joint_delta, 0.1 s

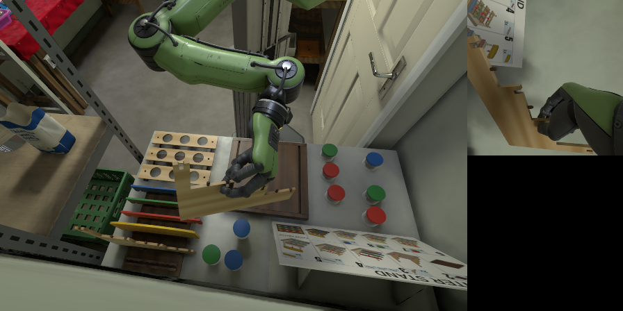R joints -10 76 123 -97 31, 402 -566 356, -20 -84 -50, 93 -33 18, 1, tips 16 38 124, 24 53 125, 7 55 125, -10 38 58. Torso joints 802. Base. Camera 553 -648 741, -43 29 -85, 63 77 -6

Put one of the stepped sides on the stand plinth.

R502499499500498499t501516494i498494497m499495497r500500500 B481499531
